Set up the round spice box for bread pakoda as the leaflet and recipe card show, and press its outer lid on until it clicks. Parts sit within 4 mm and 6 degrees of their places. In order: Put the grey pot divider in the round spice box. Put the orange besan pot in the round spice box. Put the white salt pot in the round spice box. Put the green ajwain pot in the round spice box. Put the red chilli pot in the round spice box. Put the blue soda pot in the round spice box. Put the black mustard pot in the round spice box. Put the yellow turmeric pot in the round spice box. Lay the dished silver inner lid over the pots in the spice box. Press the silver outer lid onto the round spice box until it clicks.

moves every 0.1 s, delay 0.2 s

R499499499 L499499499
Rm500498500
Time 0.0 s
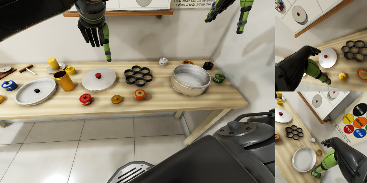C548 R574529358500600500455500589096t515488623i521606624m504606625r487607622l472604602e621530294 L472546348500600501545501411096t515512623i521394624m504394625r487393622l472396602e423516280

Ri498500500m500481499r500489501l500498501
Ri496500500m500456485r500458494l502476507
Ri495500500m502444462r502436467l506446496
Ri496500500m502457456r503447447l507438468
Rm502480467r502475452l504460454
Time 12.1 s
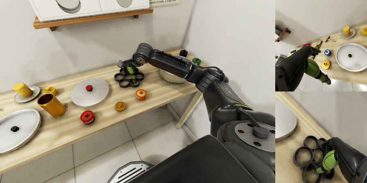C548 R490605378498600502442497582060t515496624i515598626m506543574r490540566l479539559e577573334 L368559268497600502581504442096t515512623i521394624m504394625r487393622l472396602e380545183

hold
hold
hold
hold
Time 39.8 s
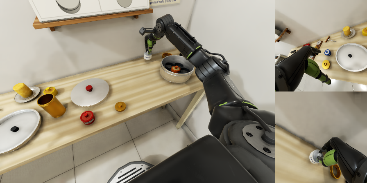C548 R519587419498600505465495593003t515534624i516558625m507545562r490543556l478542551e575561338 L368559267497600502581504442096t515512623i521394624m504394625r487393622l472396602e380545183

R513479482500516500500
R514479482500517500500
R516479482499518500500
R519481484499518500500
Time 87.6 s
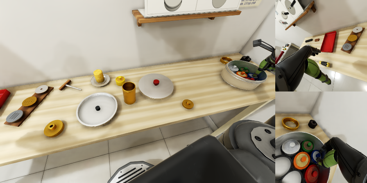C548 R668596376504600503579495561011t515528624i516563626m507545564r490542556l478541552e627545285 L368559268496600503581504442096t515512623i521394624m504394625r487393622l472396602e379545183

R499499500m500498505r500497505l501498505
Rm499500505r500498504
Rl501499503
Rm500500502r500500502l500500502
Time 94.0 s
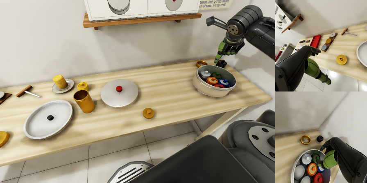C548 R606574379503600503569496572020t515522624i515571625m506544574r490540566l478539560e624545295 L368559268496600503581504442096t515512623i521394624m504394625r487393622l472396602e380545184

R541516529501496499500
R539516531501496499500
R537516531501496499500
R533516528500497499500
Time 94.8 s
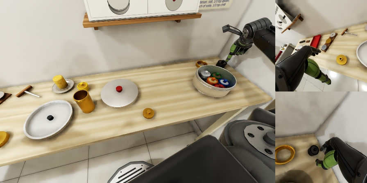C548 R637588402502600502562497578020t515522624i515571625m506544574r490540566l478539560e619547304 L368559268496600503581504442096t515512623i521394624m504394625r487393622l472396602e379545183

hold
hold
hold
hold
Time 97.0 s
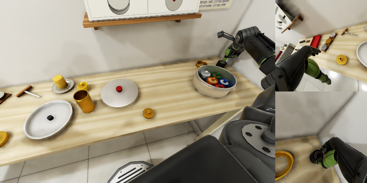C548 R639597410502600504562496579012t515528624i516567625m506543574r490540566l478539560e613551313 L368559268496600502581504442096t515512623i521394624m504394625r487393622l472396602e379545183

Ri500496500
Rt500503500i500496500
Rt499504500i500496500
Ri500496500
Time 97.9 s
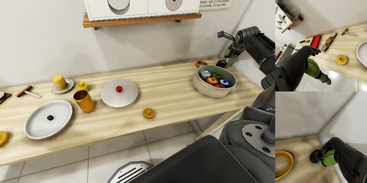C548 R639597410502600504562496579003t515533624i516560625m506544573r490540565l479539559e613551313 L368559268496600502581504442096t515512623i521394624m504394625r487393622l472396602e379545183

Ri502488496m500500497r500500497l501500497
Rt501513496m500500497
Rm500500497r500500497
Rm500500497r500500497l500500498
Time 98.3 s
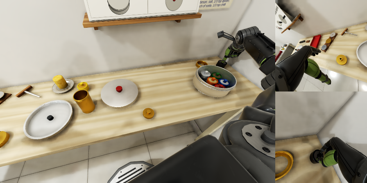C548 R639597410502600504562496579002t515534624i516559625m506544570r490540561l479539556e613551313 L368559268496600502581504442096t515512623i521394624m504394625r487393622l472396602e379545183

hold
Rt502513496m500500497r500501498l500500498
hold
R499498499m500500497r499501499l500501499
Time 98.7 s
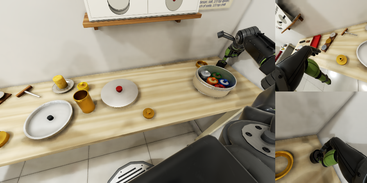C548 R639597410502600504562496579002t515534624i516559625m506544566r491540558l479539553e613551313 L368559268496600502581504442096t515512623i521394624m504394625r487393622l472396602e379545183

hold
Rm500501498r499501499l500501499
hold
hold
R499489499r500501499l500501499
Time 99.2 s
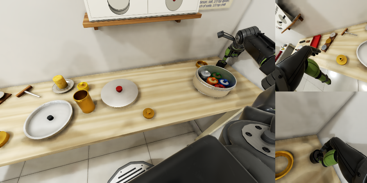C548 R639597410502600504562496579002t515535624i516559625m506545563r490541557l479540552e613551312 L368559268496600502581504442096t515512623i521394624m504394625r487393622l472396602e379545183

R497480498
R491470493
R483464487
R474462480
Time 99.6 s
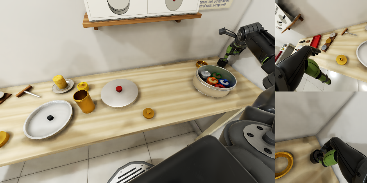C548 R638590408502600504562496579002t515535624i516559625m506545563r490542556l478541551e614549311 L368559268496600502581504442096t515512623i521394624m504394625r487393622l472396602e379545183

R467464474
R462469470
R459475467
R457483466499499500500
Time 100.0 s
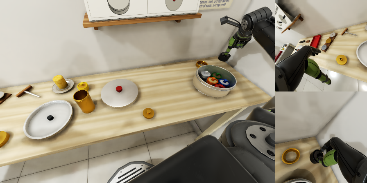C548 R625575398503600504562495578002t515535624i516559625m506545563r490542556l478541551e620546303 L368559268496600502581504442096t515512623i521394624m504394625r487393622l472396602e379545183

R456490465
R455498464e507500486
R455504465e506502489
R459507469
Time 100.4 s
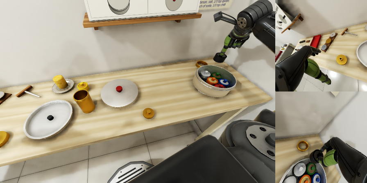C548 R610571385504600504561494579002t515535624i516559625m506545563r490542556l478541551e623544297 L368559268496600502581504442096t515512623i521394624m504394625r487393622l472396602e380545184

R465508474t503513496r500501500
R473509480
R481506486
R490503493
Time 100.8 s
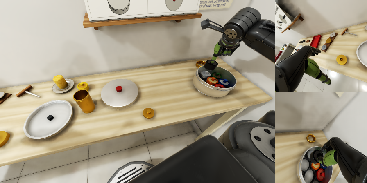C548 R594574372503600504561495579002t516535624i516559625m506545563r490543556l478541551e625545293 L368559268496600502581504442096t515512623i521394624m504394625r487393622l472396602e380545184

hold
R499500500
hold
hold
hold
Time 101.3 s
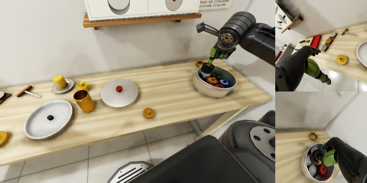C548 R590575369503600503561496579002t516535624i516559625m506545563r490543556l478541551e625545293 L368559268496600503581504442096t515512623i521394624m504394625r487393622l472396602e380545184

hold
R500500501
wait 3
R499504500
R498509499
R499515499501500499500
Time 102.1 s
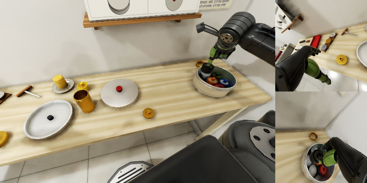C548 R590575370503600503561496579002t516535624i516559625m506545563r490543556l478541551e625545293 L368559268496600503581504442096t515512623i521394624m504394625r487393622l472396602e380545184

R499520500
R500523500
R500522500501500500500
R500518500
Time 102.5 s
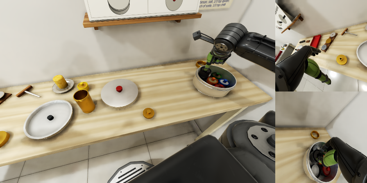C548 R590584369504600504561495579002t516535624i516559625m506545563r490543556l478541551e625544291 L368559268496600503581504442096t515512623i521394624m504394625r487393622l472396602e380545184

R500513500
R499510500
R499509500
R499508500
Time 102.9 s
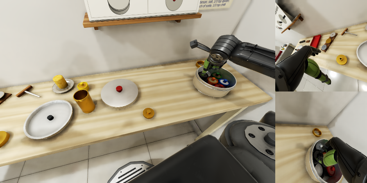C548 R590591369503600505561494579002t516535624i516559625m506545563r490543556l478541551e625544290 L368559268496600503581504442096t515512623i521394624m504394625r487393622l472396602e380545184

R500508500
R500508500
R500506501t502509498i501490497
R500503501t500503499i500497499
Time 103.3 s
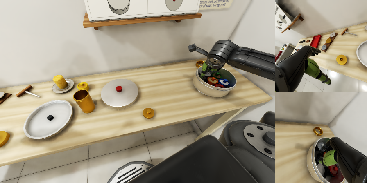C548 R590594369503600505561494579002t516535624i516559625m506545563r490543556l478541551e625544290 L368559268496600503581504442096t515512623i521394624m504394625r487393622l472396602e380545184

Rt500499500i500501500
Rt500497500i500503500
hold
hold
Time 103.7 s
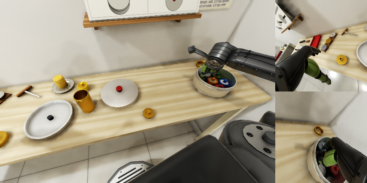C548 R590596369503600505561494579005t516533624i516561625m506545563r490543556l478541551e625544290 L368559268496600503581504442096t515512623i521394624m504394625r487393622l472396602e380545184

hold
Ri500501500m500499504r500498503l500500502
Rt499499500i499501500r500497504l500499503
Ri499501500m500499508r500499505l501498506
Rm500500505r500499503l500499503
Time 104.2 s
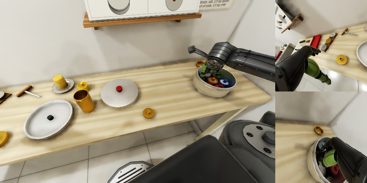C548 R590596369503600505561494579007t516531624i516563625m506544564r490542557l478541552e625544290 L368559268496600503581504442096t515512623i521394624m504394625r487393622l472396602e380545184

R499498500r500500502
R499491500m500500502r500500502l500500502
R499482500m500500502r500500502
R500470500m500500502r500500502
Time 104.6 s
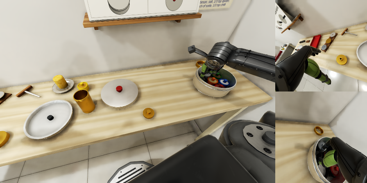C548 R590595369503600505561494579008t515530624i515564625m507544570r490540562l478540555e625544290 L368559268496600503581504442096t515512623i521394624m504394625r487393622l472396602e380545184

R497463499m500500502r500500502l501500502
R482462499499498500500m500500502r500500502
R466467498499495500500t500493500i500506500r500500502
R453478498500493500500t500492500i500508500l500499501
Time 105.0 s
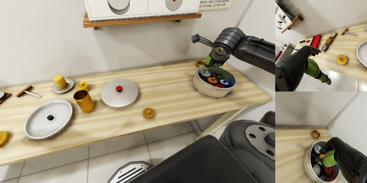C548 R587580369503600505560494580008t515530624i515563625m507543573r490541565l479540559e624544293 L368559268496600503581504442096t515512623i521394624m504394625r487393622l472396602e379545184

R447488497500492500500
R445495497499491500500
R445498497499490500500e476503536 Le501500500
R445501497500489500500
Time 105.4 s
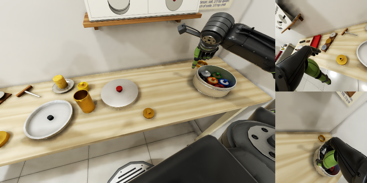C548 R566574367503600505550494586019t515523624i515571625m507544574r490540566l478539560e617547307 L368559268496600502581504442096t515512623i521394624m504394625r487393622l472396602e380545184

R446501496500488500500
R446504496499487500500
R446504496500487500500
R445505496500487500500
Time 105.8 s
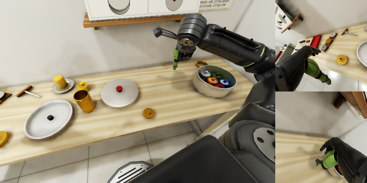C548 R543575365502600505535495594020t515523624i515571625m507544574r490540566l478539560e605548322 L368559268496600502581504442096t515512623i521394624m504394625r487393622l472396602e380545184

R445505496500486500500
R446505497500486500500
R447505496499486501500e463502520
R447505496499485501500e463500517
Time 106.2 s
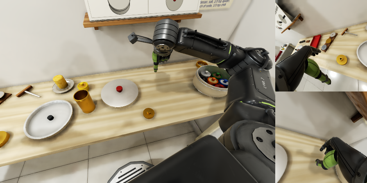C548 R519577363502600505515494599020t515523624i515571625m507544574r490540566l478539560e589550333 L368559268496600502581504442096t515512623i521394624m504394625r487393622l472396602e380545183

R447505496500485501500e463502515
R446505496500486501500e461501513
R447505496500486500500
R447504497501486501500
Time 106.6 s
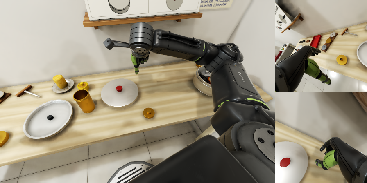C548 R499579362501600505496496600020t515523624i515571625m507544574r490540566l478539560e576550339 L368558268497600502581504442096t515512623i521394624m504394625r487393622l472396602e380544184

R447506496500487501500
R447505496500487501500
R447505496500488501500
R447505496500489501500e458500499
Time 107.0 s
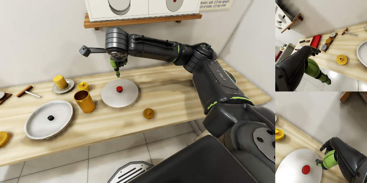C548 R472582360500600504474496596020t515523624i515571625m507544574r490540566l478539560e554553342 L368560268497600502581504442096t515512623i521394624m504394625r487393622l472396602e380545183

R447506496500489501500e458498497
R448507496500490501500
R450508496500492501500
R454508497501493501500
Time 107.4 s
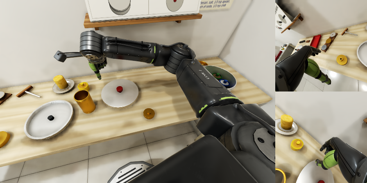C548 R449585358499600503459497591020t515523624i515571625m507544574r490540566l478539560e536552341 L368559268497600502581504442096t515512623i521394624m504394625r487393622l472396602e380545183

R461510497501495501500
R471508498500497501500
R481506499500498501500
R492503500
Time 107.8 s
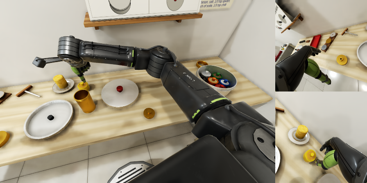C548 R433589356499600504452496588020t515523624i515571625m507544574r490540566l478539560e524553337 L368559268497600502581504442096t515512623i521394624m504394625r487393622l472396602e380545184

R499501500
hold
hold
hold
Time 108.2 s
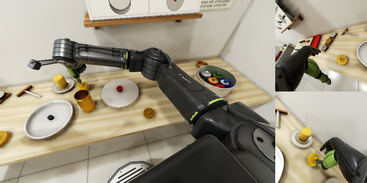C548 R429590356498600503451496587020t515523624i515571625m507544574r490540566l478539560e519554335 L368559268497600502581504442096t515512623i521394624m504394625r487393622l472396602e380545184

hold
hold
R503498499
hold
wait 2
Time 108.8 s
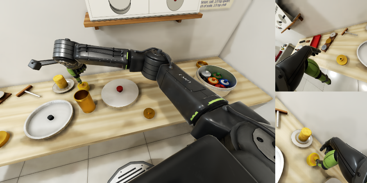C548 R429590356498600504451496587020t515523624i515571625m507544574r490540566l478539560e520554336 L368559268497600502581504442096t515512623i521394624m504394625r487393622l472396602e380545184

R503503498
R504507497
R504511497
R503513497e501505500
R502511497e500502500
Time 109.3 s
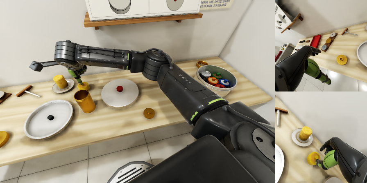C548 R430592355498600504451496587020t515523624i515571625m507544574r490540566l478539560e521556336 L368559268497600502581504442096t515512623i521394624m504394625r487393622l472396602e380545184

R501507499
hold
hold
Rt500505500i500495500
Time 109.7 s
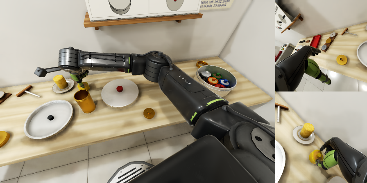C548 R430597355498600503451496587020t515523624i515571625m507544574r490540566l478539560e521557336 L368559268497600502581504442096t515512623i521394624m504394625r487393622l472396602e380545184

hold
Rt500505500
Rt500504500i500495500
Rt500503500i500495500
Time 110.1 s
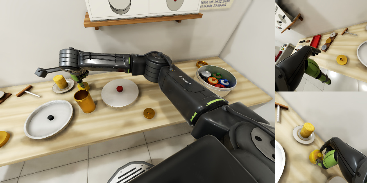C548 R430597355498600503451496587014t515527624i515567625m507544574r490540566l478539560e521557336 L368559268497600502581504442096t515512623i521394624m504394625r487393622l472396602e380545184

Rt500503500i500495500
Rt499503500i500495500
Rt499504500i500495500
Rt500504500i501495500
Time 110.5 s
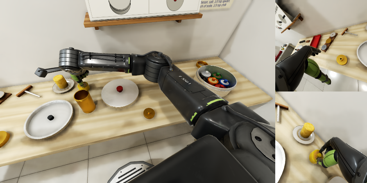C548 R430597355498600503451496587008t515530624i516563626m507544574r490540566l478539560e521557336 L368559268497600502581504442096t515512623i521394624m504394625r487393622l472396602e380545184

Rt500504500i501494500
Rt501504499i501495498
Rt501509497i501490496m500500498r500500498l501501498
Rt501514495i502486494m500500497r500500497
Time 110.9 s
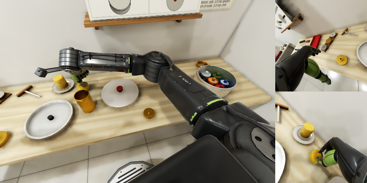C548 R430597355498600503451496587004t515532625i516559626m507544574r490540566l478539560e521557336 L368559268497600502581504442096t515512623i521394624m504394625r487393622l472396602e380545184

Ri502487495l501501497
Rt501514495i502486495m500500497r500500497
Rt502514496m500500497r500500497l500500498
Rm500500497l500500498
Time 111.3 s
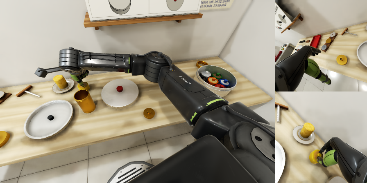C548 R430597355498600503451496587002t515533624i516558625m507544571r490540563l479540557e521557336 L368559268497600502581504442096t515512623i521394624m504394625r487393622l472396602e380545184

R502497499m500500497r500500497l500500498
R502491499
R503482500m500500497r500501497l500501498
R509472500500501500500
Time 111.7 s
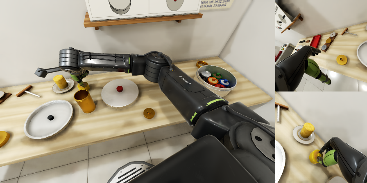C548 R431596354498600503451496587003t515533624i516558625m507544567r490540560l479540555e521556336 L368559268497600502581504442096t515512623i521394624m504394625r487393622l472396602e380545184

R518465500m500500497r500501498l500501498
R531463500500502500500
R541467500500503500500m500501498r499501498l500501498
R548473501500504500500e537488510
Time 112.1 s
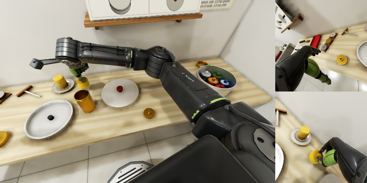C548 R434586355498600504452496587003t515533624i516558625m507544565r490541558l478541553e524552337 L368559268497600502581504442096t515512623i521394624m504394625r487393622l472396602e381545184

R551479502500504500500e540490508
R553484502500505499500e542494506
R554487503499505499500e542496503
R555490503499505499500
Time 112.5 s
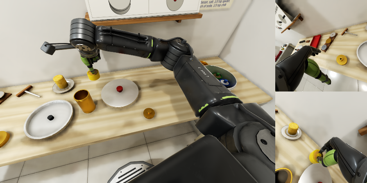C548 R456574356498600504457495590003t515533624i516558625m507545563r490542556l478542551e544547342 L368559268497600502581504442096t515512623i521394624m504394625r487393622l472396602e380545183

R556492503499505500500
R556494503500505500500
R556496503500506499500
R555497503499506499500
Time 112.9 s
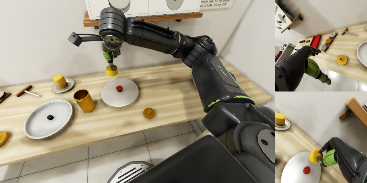C548 R475570357498600504463496593003t515533624i516558625m507545563r490542556l478542551e559547342 L368559268497600502581504442096t515512623i521394624m504394625r487393622l472396602e380545184

R555498503499506500500e549498484
R556499503500506500500
R556499503500506500500
R555500502500506499500
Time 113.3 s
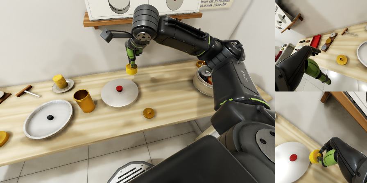C548 R502569359499600504472496596003t515533624i516558625m507545563r490542556l478542551e585548335 L368559268497600502581504442096t515512623i521394624m504394625r487393622l472396602e380545183

R555499501500506499500
R555500501499506500500
R555500501499506500500
R555500500500506500500
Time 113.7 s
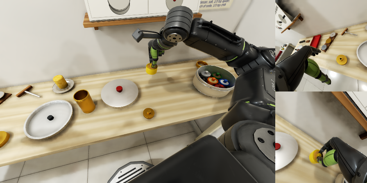C548 R522570360499600505480495598003t515533624i516558625m507545563r490542556l478542551e600548326 L368559268497600502581504442096t515512623i521394624m504394625r487393622l472396602e380545183

R554500499500505500500
R554501498500505500500
R555501497500505499500
R555501495500505499500e523494448
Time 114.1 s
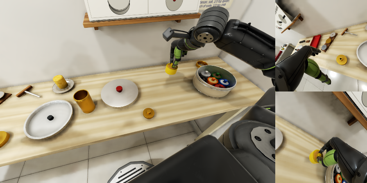C548 R548570361499600504489496599003t515533624i516558625m507545563r490542556l478542551e620546302 L368559268497600503581504442096t515512623i521394624m504394625r487393622l472396602e380545183

R554501495500505500500e518496449
R553502494500504500500e513497451
R552505493500503500500
R547506493500503500500
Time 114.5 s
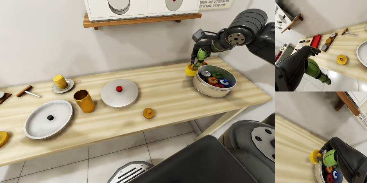C548 R569571359500600504496496600003t515533624i516558625m507545563r490542556l478542551e627544286 L368559268496600503581504442096t515512623i521394624m504394625r487393622l472396602e380545184

R541506493
R530506495500502499500
R520506497
R510503499
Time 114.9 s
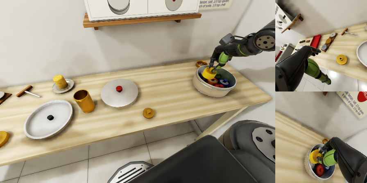C548 R591574356500600504500496600003t515533624i516558625m507545563r490542556l478542551e630542265 L368559268496600503581504442096t515512623i521394624m504394625r487393622l472396602e379545184

R503500500500500500500
R499499501
hold
hold
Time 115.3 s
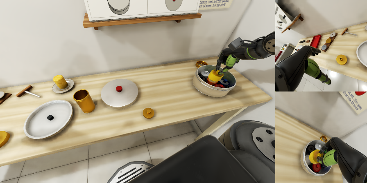C548 R595575356500600504501496600003t515533624i516558625m507545563r490542556l478542551e630542263 L368559268496600503581504442096t515512623i521394624m504394625r487393622l472396602e379545184

hold
R498500501
R497500502
hold
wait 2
